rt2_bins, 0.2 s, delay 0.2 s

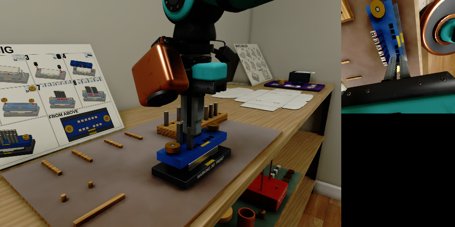R 516 -81 109, 0 0 -100, -100 2 0, 9. Camera 288 272 258, 60 -75 -28, -79 -62 -1

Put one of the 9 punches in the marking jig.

0 128 128 128 128 128 128 200
